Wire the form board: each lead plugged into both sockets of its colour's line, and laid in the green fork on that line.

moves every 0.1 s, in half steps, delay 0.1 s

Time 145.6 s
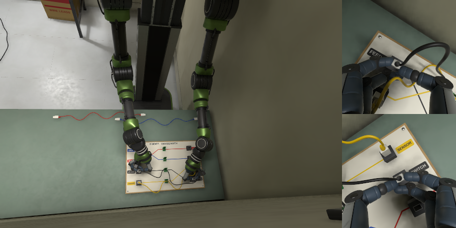C563 R514783296492587451406510533000t500491629i512516629m488498627e480725412 L587784288517583447414487451000t500507626i512483633m488501626e586720410

R501512504 L499510504
R501508504 L499506504
R501502504 L499500504
R501496504 L499496506
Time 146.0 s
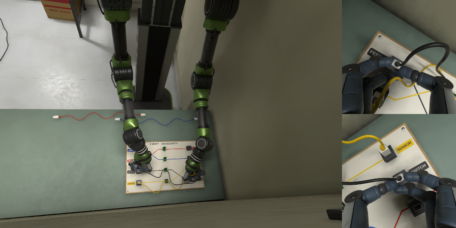C563 R513783296493587452406510533000t500490629i512516629m488498627e480725412 L587784288517583447414487451000t500507626i512483633m488501626e586720410

R501494504 L499492506
R501492504 L499490506
hold
hold
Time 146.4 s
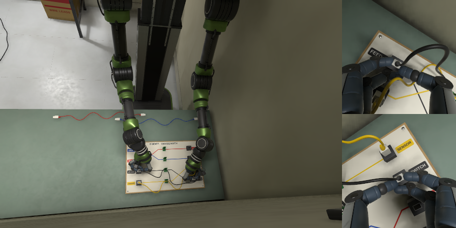C563 R513783297493588452406510533000t500490630i512516630m488498627e480725413 L587783288517583448414487451000t500507626i512483633m488501626e586721411

hold
R498494502t500508496i500482488m500497497 L501494504t500487491i500519490
R496496502t500503499i500493497m500499499 L502494504t500493495i500515491m500499500
Rt500499500i500501500m500501500 L504494503t500505500i500505495m500487503
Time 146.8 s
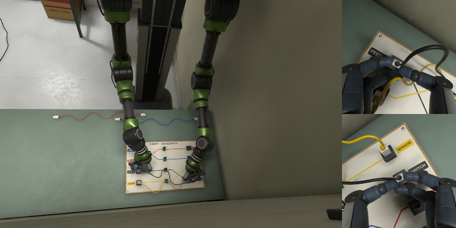C563 R513783297493588452406510533000t500490630i512516630m488498627e480725413 L587783288517583448414487451000t500507627i512483633m488501626e586721411

R494496503t500498500i500502500m500502500 Lt500513502i500498497m500481504
Rt500497500i500504500m500503500 Lt500513502i500496497
R494498503t500496500i500504500m500505500 L500494502t500512502i500495499m500488502
R495496509t500490499i500509500m500517502 L501492504t500504501i500497500m500494501
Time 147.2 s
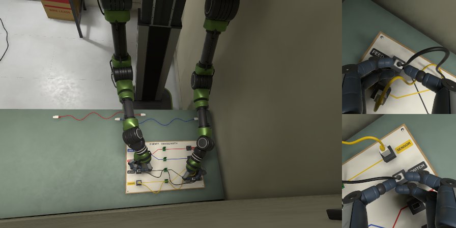C563 R513782297493587452406510533007t500486631i512519631m488501627e480725413 L587782289517583447414487451022t500521629i512481630m488483630e586721411

R490490517t500490498i500505499m500518502 L501482506
R477482527t500493499i500501500m500514503 L502466512
R460474531t500499500i500497500m500508502 L500448516t500499500
R435468530i500496500 L503428520
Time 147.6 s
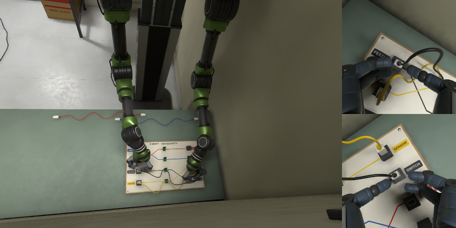C563 R510780300493587452406510533026t500477629i512523631m488518630e478727417 L588778290517583447414487451025t500522629i512480630m488480631e586722413

R419462528 L507414525
R424446536 L522410544
R442428548 L534412562
R465418559 L544426577
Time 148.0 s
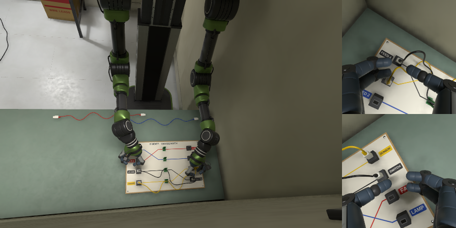C563 R499772305493587452406510532024t500478630i512520630m488520631e475728423 L590765295517583447414487451024t500521629i512480630m488480631e586724419

R482416563 L546436579
R493428555 L541452569
R497446543 L533464554
R499468526 L520480534
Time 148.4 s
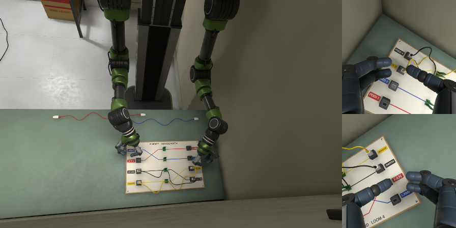C563 R496760314493587452406510533024t500479630i512520630m488520631e474729431 L597756307517583447414486451024t500521629i512480630m488480631e587727428

L510490517
hold
hold
hold
